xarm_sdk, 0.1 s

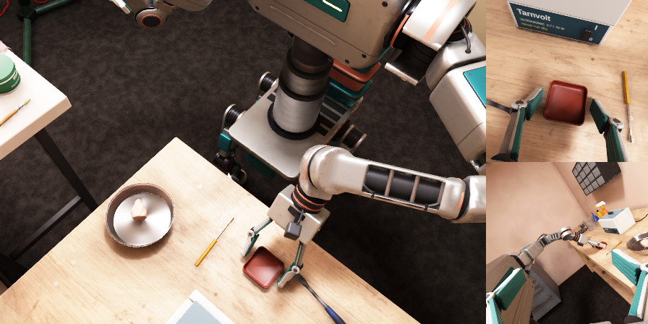R 375 -240 1183, 21 97 -7, 89 -22 -40, 144. L 616 279 905, 57 0 -82, 0 -100 0, 87. Camera 842 351 1744, -40 -28 -87, -63 77 5
right.set_servo_cartesian([375.1, -240.0, 1182.9, -99.9, -66.3, -3.3])
right.set_gripper_position(849)
left.set_servo_cartesian([615.5, 279.3, 904.8, -179.7, -34.9, -0.2])
left.set_gripper_position(513)

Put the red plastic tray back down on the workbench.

left.set_servo_cartesian([615.0, 279.2, 905.3, -179.7, -34.9, -0.3])
left.set_gripper_position(617)
